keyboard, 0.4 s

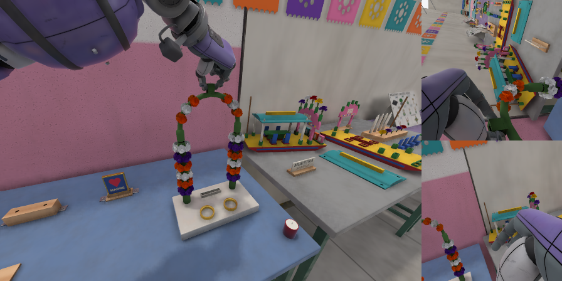R 346 70 129, -71 62 32, 24 -21 95, 42, tips 15 8 124, 15 85 125, 7 44 74, -10 40 66. L 1 40 413, -19 70 69, -96 3 -29, 6, tips 17 -31 124, 16 -60 125, 7 -45 62, -10 -43 55. Base. Head -6 26. Camera 450, 0 43 90, 100 0 0

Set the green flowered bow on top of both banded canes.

R> x1 L> a1 f1 thumb 0 10 2 index -1 -10 3
